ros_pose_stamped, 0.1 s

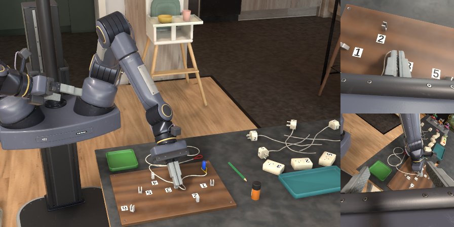R 465 -19 321, -22 87 -45, 81 42 41, 110. L 629 267 43, 67 1 -74, 2 -100 0, 2. Camera 1646 -183 849, -82 34 -45, 38 92 1
right_pose: {position: {x: 0.4648, y: -0.0192, z: 0.3208}, orientation: {x: -0.349, y: -0.776, z: -0.413, w: 0.326}}
right_gripper: {position: 0.1100}
left_pose: {position: {x: 0.6290, y: 0.2673, z: 0.0434}, orientation: {x: -0.933, y: -0.008, z: -0.361, w: 0.004}}
left_gripper: {position: 0.0023}

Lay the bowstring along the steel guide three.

right_pose: {position: {x: 0.4648, y: -0.0190, z: 0.3208}, orientation: {x: -0.348, y: -0.776, z: -0.413, w: 0.325}}
left_pose: {position: {x: 0.6344, y: 0.2667, z: 0.0376}, orientation: {x: -0.933, y: -0.008, z: -0.361, w: 0.004}}
left_gripper: {position: 0.0061}
